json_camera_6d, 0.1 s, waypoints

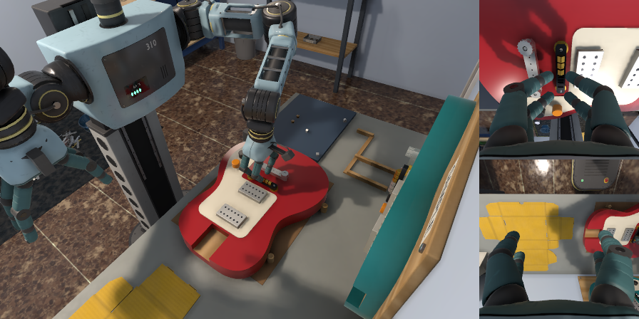R -277 62 482, 7 70 71, 60 -60 53, 112, tips 19 -66 131, 19 66 131, -19 66 131, -19 -66 131. L 51 30 819, 1 67 75, -62 59 -52, 17, tips 19 17 131, 19 -16 131, -19 -16 131, -19 16 131. Base. Camera 684, -7 -71 -71
{"right": {"position": [-0.277, 0.062, 0.482], "rotation": [-0.796, -0.386, 0.466, 0.601, -0.597, 0.532], "gripper": 0.112, "thumb": [0.019, -0.066, 0.131], "index": [0.019, 0.066, 0.131], "middle": [-0.019, 0.066, 0.131], "ring": [-0.019, -0.066, 0.131]}, "left": {"position": [0.051, 0.030, 0.819], "rotation": [0.784, 0.458, -0.418, -0.620, 0.589, -0.518], "gripper": 0.017, "thumb": [0.019, 0.017, 0.131], "index": [0.019, -0.016, 0.131], "middle": [-0.019, -0.016, 0.131], "ring": [-0.019, 0.016, 0.131]}, "base": [0.000, 0.000, 0.000]}

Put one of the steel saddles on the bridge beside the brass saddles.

{"right": {"position": [-0.277, 0.061, 0.482], "rotation": [-0.796, -0.385, 0.467, 0.601, -0.596, 0.533], "gripper": 0.112, "thumb": [0.019, -0.066, 0.131], "index": [0.019, 0.066, 0.131], "middle": [-0.019, 0.066, 0.131], "ring": [-0.019, -0.066, 0.131]}, "left": {"position": [0.099, -0.043, 0.858], "rotation": [0.733, 0.489, -0.474, -0.680, 0.552, -0.482], "gripper": 0.017, "thumb": [0.019, 0.016, 0.131], "index": [0.019, -0.016, 0.131], "middle": [-0.019, -0.016, 0.131], "ring": [-0.019, 0.015, 0.131]}, "base": [0.000, 0.000, 0.000]}
